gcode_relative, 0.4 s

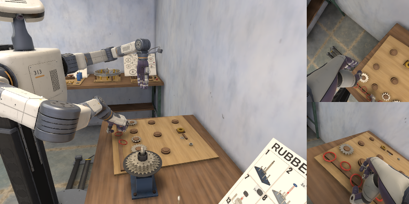R 381 126 32, -13 16 -98, 76 65 0, 29, tips 16 17 107, 16 77 108, 6 44 74, -10 40 66, -22 39 59. L 470 363 239, 12 -67 -74, 13 -73 68, 31, tips 24 -57 117, 21 -103 125, 4 -103 125, -12 -104 122, -28 -102 103. Base. Camera 734 -654 526, -19 91 -36, 98 21 0

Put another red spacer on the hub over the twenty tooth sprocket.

T1 G91 G1 X0.2 Y-0.1 Z-14.7 A0.0 B0.0 C0.0 S28.6
T2 G91 G1 X0.0 Y0.0 Z0.0 A0.0 B0.0 C0.0 S30.8
